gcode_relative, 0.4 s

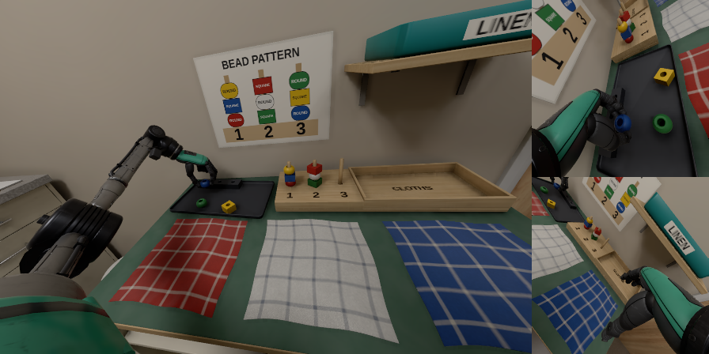R 515 -189 265, 9 0 -100, 74 67 7, 96, tips 15 -12 123, 21 106 124, 4 106 125, -13 107 122, -28 104 102. L 546 575 61, -1 -1 -100, -74 67 0, 30, tips 15 -24 125, 24 -68 126, 6 -69 125, -10 -43 56, -22 -41 51. Base. Head 32 17. Camera 200 49 380, 71 50 -50, 51 -85 -14

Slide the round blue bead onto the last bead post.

T2 G91 G1 X21.1 Y-52.1 Z25.6 A0.0 B0.0 C0.0 S15.1
